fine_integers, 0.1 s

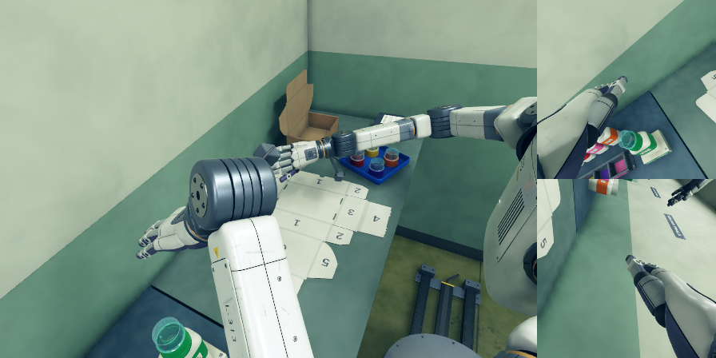R 691 -152 979, 94 10 -31, 1 94 33, 28, tips 55 104 74, 26 141 100, 4 153 102, -18 145 97, -40 121 88. L 548 323 1165, 0 0 -100, -100 0 0, 28, tips 55 -104 74, 26 -141 100, 4 -154 102, -17 -144 98, -40 -120 88. Base. Camera 283 508 1564, 43 -64 -64, -87 -49 -9
69103,-15185,97883,2341,18877,3119,2841,5528,10378,7433,2603,14101,10017,446,15337,10214,-1758,14492,9711,-3964,12079,8798,54759,32272,116536,22212,-22205,5,2838,5547,-10393,7449,2625,-14106,10011,380,-15356,10196,-1732,-14427,9794,-3952,-12042,8841,0,0,0

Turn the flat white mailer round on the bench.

67224,-19265,91027,7231,21715,3886,2843,5531,10372,7440,2650,14329,9675,427,15360,10181,-1751,14434,9779,-4016,12287,8513,54788,32307,116558,22214,-22205,-3,2891,5554,-10438,7462,2650,-14362,9630,385,-15370,10180,-1724,-14442,9778,-4016,-12287,8513,0,-12,2
